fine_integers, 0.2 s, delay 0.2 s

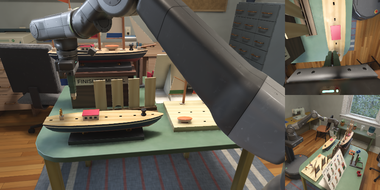R 622 423 210, 0 0 -100, -100 6 0, 5. Base. Camera -97 303 524, 88 -18 -44, -19 -98 2
62220,42325,20998,21495,-22886,-74,474,0,0,0

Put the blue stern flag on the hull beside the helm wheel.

61005,50770,18336,21511,-22905,-109,34,-2,4,-1
